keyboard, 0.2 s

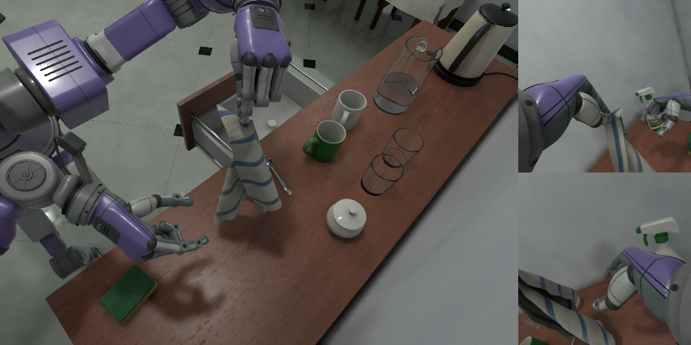R -67 462 185, 80 47 37, 42 0 -91, 36, tips 15 11 125, 15 82 126, 7 44 74, -10 40 66. L 8 316 281, -6 85 -52, -24 49 84, 0, tips 15 -37 125, 17 -50 125, 7 -45 63, -10 -43 56. Camera 1545, 7 85 52, 100 -8 0

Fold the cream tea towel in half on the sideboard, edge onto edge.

-
